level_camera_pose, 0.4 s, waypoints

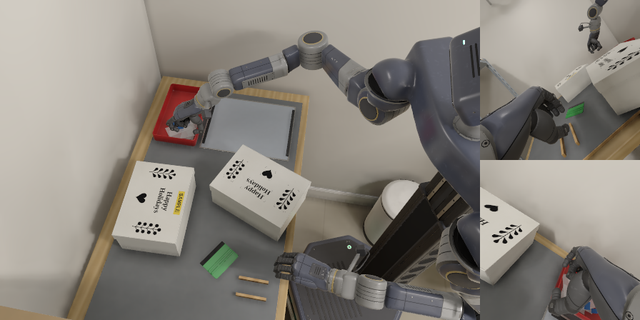R -175 1074 809, -4 99 -16, -99 -2 11, 29, tips 16 17 107, 16 77 107, 6 43 74, -10 40 66, -21 39 59. L 135 1083 356, -53 82 22, 75 57 -32, 24, tips 15 -27 125, 21 -66 125, 4 -66 125, -13 -67 121, -27 -68 109. Base. Camera 1209, 1 84 55, 100 -1 0
R456769452496599484401498511029t500500500i500500500m500500500r500500500l500500500 L534771339447582522575557468024t500500500i500500500m500500500r500500500l500500500 B500500500

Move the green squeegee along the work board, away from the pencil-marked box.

R459763442500600490406497467029t500500499 Lt500500499
